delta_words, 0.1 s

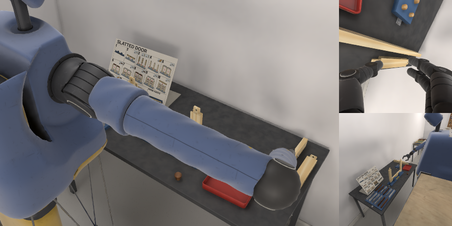R 510 1227 1112, 39 74 54, 20 -65 74, 62, tips 0 -43 176, 15 41 178, -15 41 178. Base. Camera 1331, 0 64 77, 100 0 0

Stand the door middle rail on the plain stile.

R right 24 down 9 away 10 tipnear 14 ccw 14 tipright 2 open 1t500500500i500500500m500500500 B500500500
